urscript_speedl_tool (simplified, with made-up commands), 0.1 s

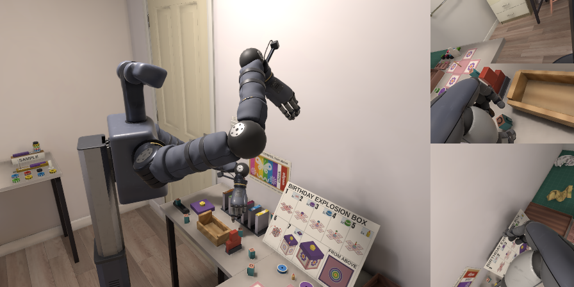R 232 253 1050, 17 68 71, 77 36 -53, 96, tips 15 -12 123, 21 106 124, 4 106 125, -13 107 122, -28 104 102. L 70 830 1213, -7 100 0, 16 1 99, 24, tips 15 -20 124, 15 -74 126, 7 -43 74, -10 -40 66, -21 -39 59. Camera 919, -1 35 94, 100 2 0

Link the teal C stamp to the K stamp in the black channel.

right: speedl(in_tool([0.000, 0.000, 0.000, 0.00, 0.00, 0.00]), a=5)
right: rq_move(0)
right: set_thumb([0.000, 0.000, 0.000])
right: set_index([0.000, 0.000, 0.000])
right: set_middle([0.000, 0.000, 0.000])
right: set_ring([0.000, 0.000, 0.000])
right: set_little([0.000, 0.000, 0.000])
left: speedl(in_tool([-0.085, -0.051, 0.055, -0.03, 0.10, -0.23]), a=5)
left: rq_move(192)
left: set_thumb([0.000, 0.000, 0.000])
left: set_index([0.000, 0.000, 0.000])
left: set_middle([0.000, 0.000, 0.000])
left: set_ring([0.000, 0.000, 0.000])
left: set_little([0.000, 0.000, 0.000])
